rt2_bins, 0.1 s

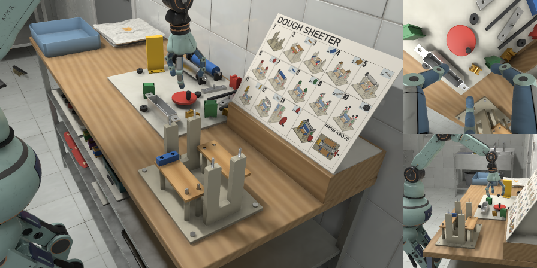R 562 -38 152, 9 -2 -100, 32 -95 5, 88, tips 0 -52 146, 45 26 147, -45 26 147. Base. Camera 13 -978 660, 46 69 -56, 84 -54 2

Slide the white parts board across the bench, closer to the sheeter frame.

0 140 141 122 127 128 132 82 128 127 128 129 129 128 127 129 128 128 128 128
